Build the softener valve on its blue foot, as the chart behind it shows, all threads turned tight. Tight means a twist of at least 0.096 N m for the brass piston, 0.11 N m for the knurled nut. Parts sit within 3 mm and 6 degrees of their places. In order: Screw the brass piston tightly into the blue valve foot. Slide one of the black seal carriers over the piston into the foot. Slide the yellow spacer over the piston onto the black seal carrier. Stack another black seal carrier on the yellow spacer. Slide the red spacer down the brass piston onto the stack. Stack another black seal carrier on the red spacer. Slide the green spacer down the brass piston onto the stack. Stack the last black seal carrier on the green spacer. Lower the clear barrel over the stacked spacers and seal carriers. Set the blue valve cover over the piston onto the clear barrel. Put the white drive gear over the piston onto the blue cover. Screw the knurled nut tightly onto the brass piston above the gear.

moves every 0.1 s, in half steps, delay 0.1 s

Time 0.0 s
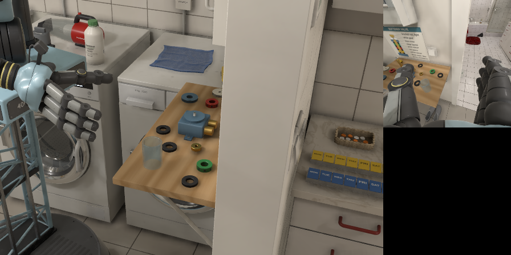C532 R452638495596529499497510401152t500408676i530590678m500590678r470590678e374523560

hold
B496500500
B487500500
B474500500
B460500500
B449500500
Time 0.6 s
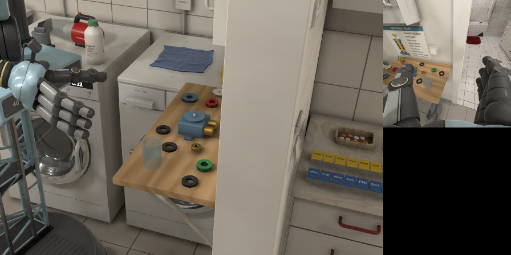C532 R446638499596529500497510401152t500408676i530590678m500590678r470590678e370523562

B441500500
B436500500
B433500499
B434500499
B438500500
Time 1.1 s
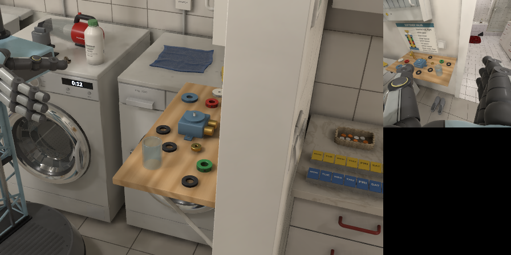C532 R418638515596529499496510401152t500408676i530590678m500590678r470590678e344523577

B445500500
B455500500
B467500500
B480500500
hold
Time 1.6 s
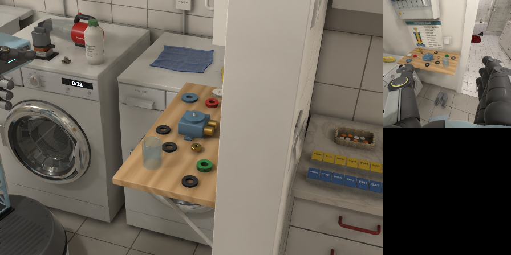C532 R397638526596528499496510401152t500408676i530590678m500590678r470590678e321523590

hold
hold
hold
hold
hold
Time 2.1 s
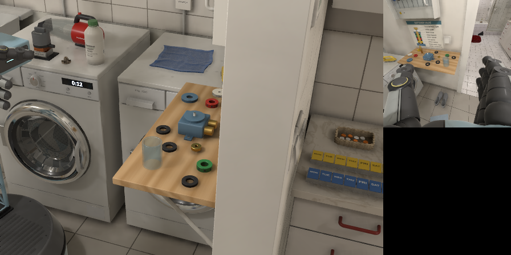C532 R397638527596529499496510401152t500408676i530590678m500590678r470590678e320523591

hold
R500506500
R500518500e500518500
R500534500e498536504
R500546500e499548502
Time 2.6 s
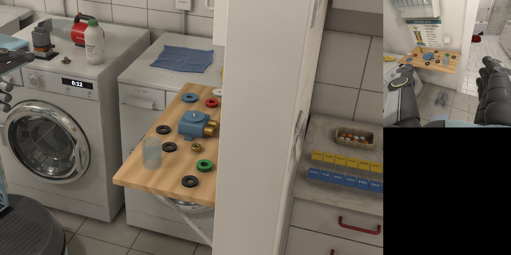C532 R397641527596529499496510401152t500408676i530590678m500590678r470590678e320524591

R500554500e503548493
R500554500e504548491
R500550500e501546494
R499544502e500544500
R500542500e499544502
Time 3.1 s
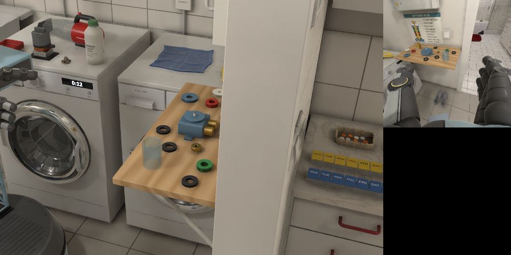C532 R397654527596528499496510401152t500408676i530590678m500590678r470590678e320536589

R500542500e499544502
R500544500e500544500
R500544500e500544500
R500540500e498542504
R500530500e496540514
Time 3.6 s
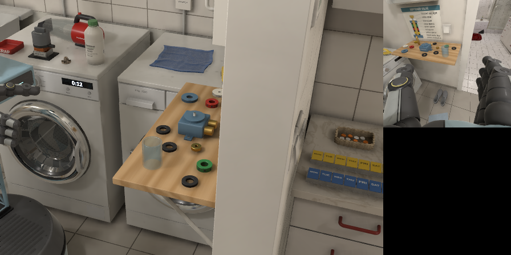C532 R397665527596529499496510401152t500408676i530590678m500590678r470590678e320548589

R500516500e496526514
hold
hold
hold
hold
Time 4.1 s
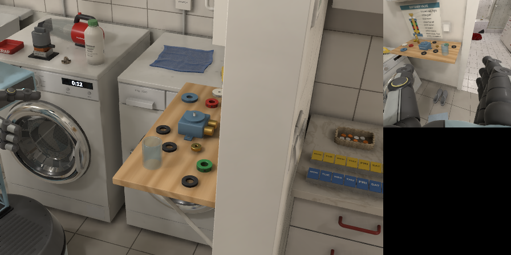C532 R397668527596529499496510401152t500408676i530590678m500590678r470590678e319553592

hold
Ri500504499r500504499
Ri500514494r500514494
Ri500522488r500522488
Ri500520488r500520488
Ri500516489r500516489
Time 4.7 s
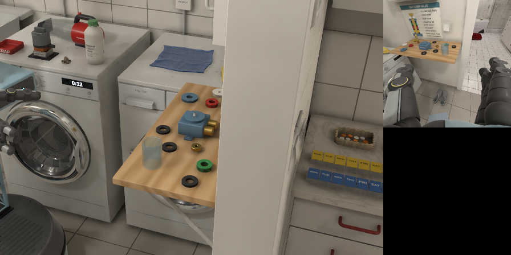C532 R397668527596529499496510401152t500408676i530607670m500590678r470607670e319553591

Ri500514489r500514489
Ri500510492r500510492
hold
Rt500501500
R515500505495494502500t500504500m500496500
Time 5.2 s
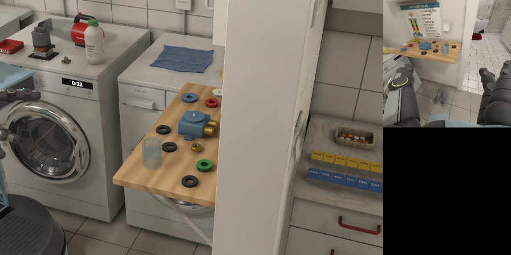C532 R397668527596529499496510401152t500407676i530625657m500590678r470625657e319553591

R537500511489488504500t500507500m500493500
R558502518486482507500t500510500m500490500
R567502523483478508500t500511500m500490500
R572500525479474508500t500509499m500490499
R577498530477472507500t500507499m500490499
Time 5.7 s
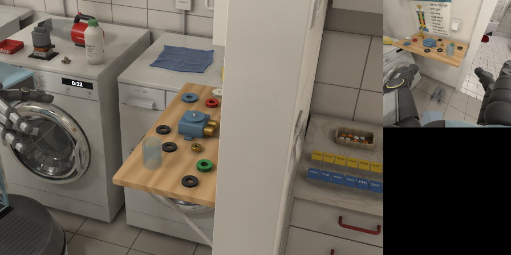C532 R409668531594533509510498401134t500420676i530625657m500577679r470625657e322553591

R578498532477472507500t500506500m500490500
R579498535477472507500t500506500m500490500
R578498537477472507500t500507500m500489500
R577496539476472504500t500508500m500488500
R575496542477470502500t500508500m500488500
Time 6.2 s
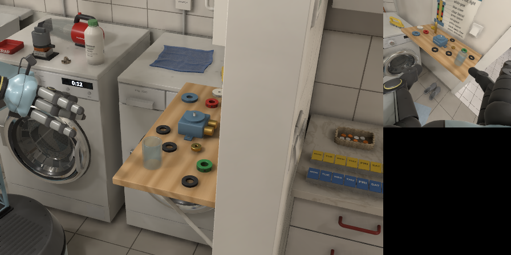C532 R429668540587543525536480409108t500429676i530625657m500561678r470625657e328554590

R573496543477470502500t500508500m500489500
R573498543477470502500t500509500m500489497
R573496546475470501500t500509500m500489492
R572496549475470501500t500509500m500489487
R571498551476470500500t500509500m500490486
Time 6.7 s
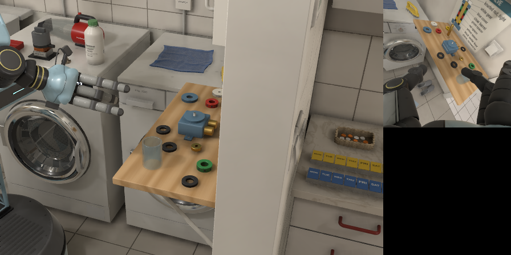C532 R448667552577551538560463429078t500441676i530625657m500542672r470625657e335556589

R568498552476470500500t500509499m500490490
R569498550476468500500t500510495m500496495
R568496552476468500500t500510490m500497498
R567498554475466497500t500511486m500496499
R565500555475466497500t500510486m500497500
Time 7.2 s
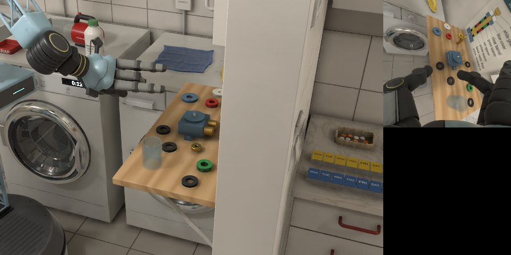C532 R465667565565560546576450458052t500456670i530625657m500532660r470625657e343558588

R564500557475466497500t500510490
R566500558473466496500t500506499m500496499
R566502558470464497500t500495505m500499500
R567504556470464497500t500496500
R567504556470462497500t500501498
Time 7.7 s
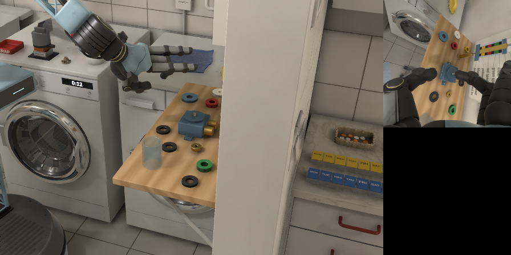C532 R482668580551571549582443498040t500464661i530625657m500527660r470625657e354562588

R567506556469462496500t500504497
R567508556467460495500m500501500
R570510553464460496500
R572510549463458498500t500503499
R573512546460458496500t500503500
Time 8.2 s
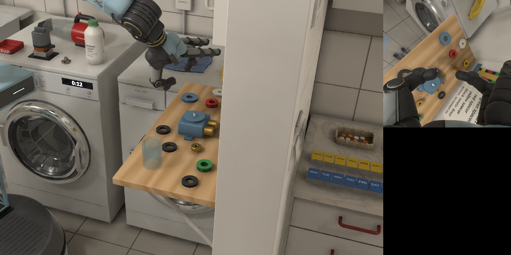C532 R499670594536583542573447543039t500467658i530624657m500528660r470625657e369568591

R576514540457458497500t500502500
R579512535454458498500
R582512528450460498500
R583510517448462498500
R579506511450466498500
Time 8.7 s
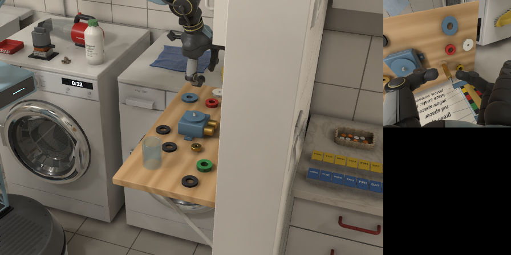C532 R519673602525595518547472583037t500469658i530624657m500529660r470624657e389578600

R567504503456474499500
R555502497463482498500
R533498496475488497500
hold
hold
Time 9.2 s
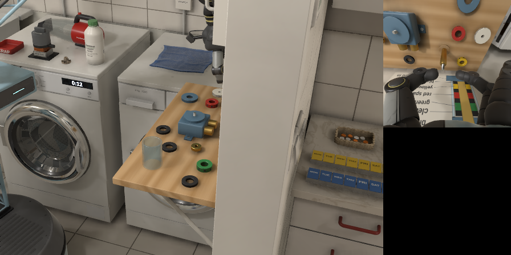C532 R533674602524597493530500596037t500469658i530624657m500529660r470624657e402589612

hold
hold
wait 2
R499500497
hold
hold
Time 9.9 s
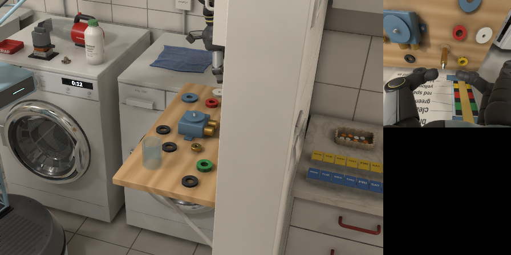C532 R533674602525597492530500595037t500469658i530624657m500529660r470624657e402589612

hold
R497512492
R497526488
R501542485
R507552490e514516502
R510554494
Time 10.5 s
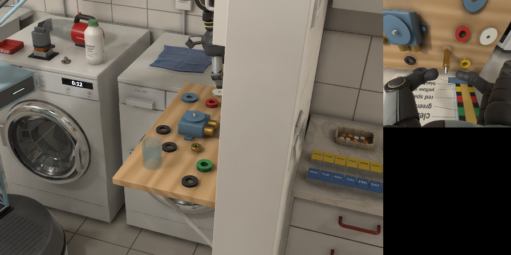C532 R533679600525597492530500595037t500469658i530624657m500529660r470624657e403590611

R511546496
R506532496
R504522497
hold
R500502500
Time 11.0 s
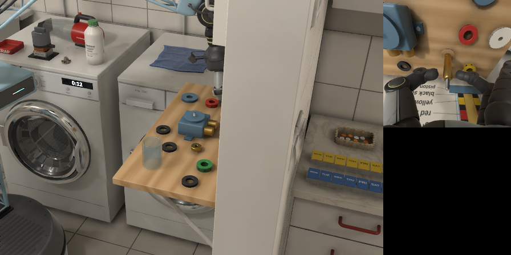C532 R535690599525597492530500595037t500469658i530624657m500529660r470624657e407594611

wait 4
R500498500
hold
hold
hold
Rt500503500m500497500
Rt500505500m500495500
hold
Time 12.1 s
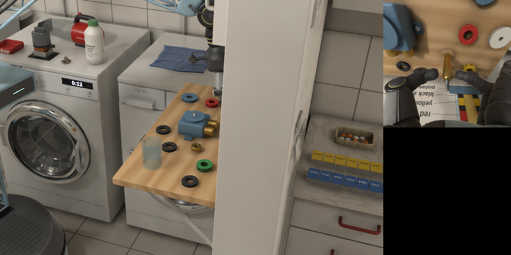C532 R535690599525597492530500595032t500471658i530624657m500526660r470624657e407594611

Rt500504500m500495500
Rt500503500m500495500
Rm500495500
Rt500503499m500495500
Rt500504499m500495500
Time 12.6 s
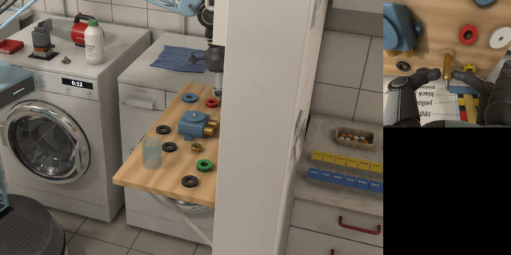C532 R535690599525597492530500595022t500475658i530624657m500520660r470624657e407594611

Rm500495500
Rt500501500m500500501
Rt500502499i500499501m500496498r500499501
Rt500505497i500495504m500491495r500495504
Rt500507496i500491507m500487492r500491507
Ri500492506m500488493r500492506
R500494500t500508497i500492506m500487494r500492506
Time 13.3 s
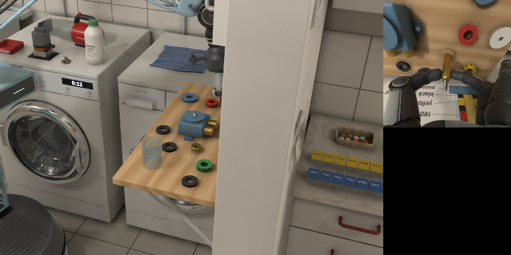C532 R535690599525597492530500595015t500478657i530619662m500516659r470619662e407594611

R500486500i500492505r500492505
R500478500i500492505r500492505
R498474499i500492505r500492505
R494470495t500508496i500492505m500486493r500492505
R484464486i500492505r500492505
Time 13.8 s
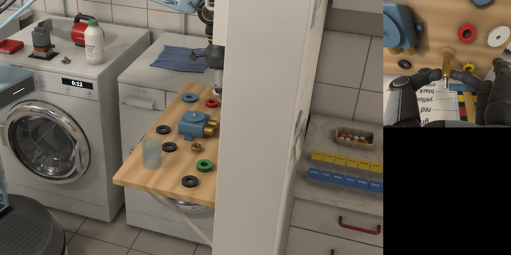C532 R535687599525597492530500595013t500479658i530607670m500515660r470607670e406593611

R472462471i500491504r500491504
R457460451
R445462439i500495502r500495502
R437462432
R435466436
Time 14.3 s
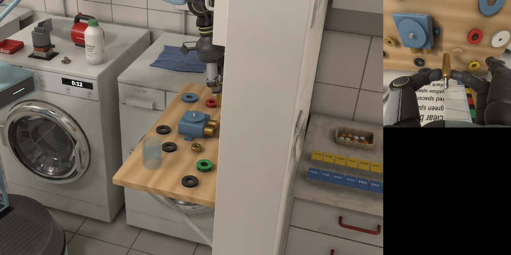C532 R527677589525596492530500595013t500479657i530596675m500515660r470596675e398585607

R436468439
R444478449
R458492462
R475502477
hold
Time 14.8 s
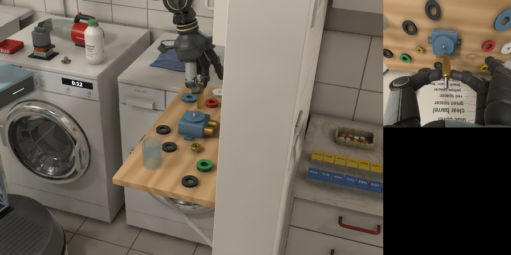C532 R512671576525596493530500595013t500479657i530595676m500515660r470595676e386576602

hold
R500498500
hold
hold
R496506500505500504500
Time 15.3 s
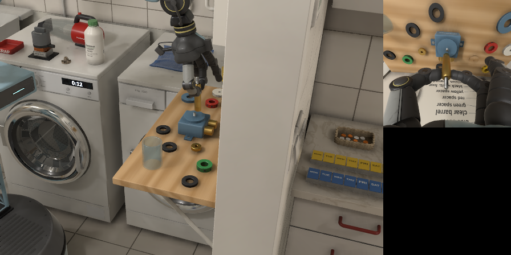C532 R511672574525597492530500595013t500479657i530595676m500515660r470595676e385575601

R490512502507500508500
R490512502
R491506505
R494504504
R497506501
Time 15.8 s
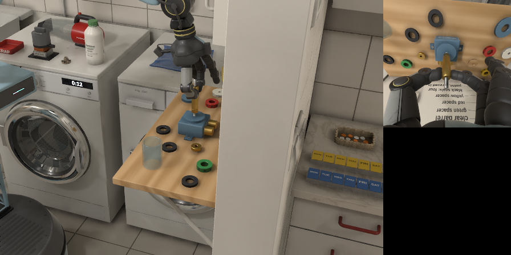C532 R509674575521598495530498595013t500479657i530595676m500515660r470595676e386576600

R501506498
R500506500
R500510500
R500514500
hold
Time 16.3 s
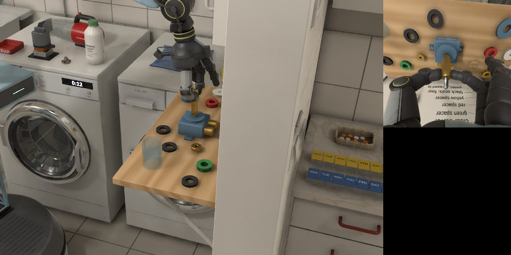C532 R509677575522598496530498595013t500479657i530595676m500515660r470595676e386576600

hold
R498504499502514505500
R498502499505528513500
R498502499506540520500
R496502498509548522500
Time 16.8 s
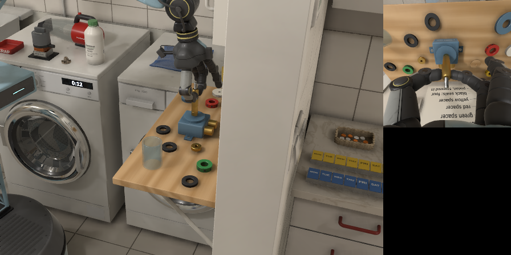C532 R509677575515599495542498591013t500479657i530595676m500515660r470595676e389578601

R496502498510558520500
R496502498511566519500
R496502498508578511500e529524518
R496502500503586504500
R495500502499592502500
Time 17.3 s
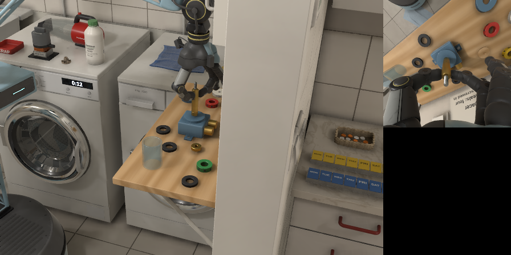C532 R509677574500600500585499553013t500479657i530595676m500515660r470595676e399587602

R495502502499592502500
R495502502500592500500
R496500503500592500500
R496500505500594500500
R497502505500594500500
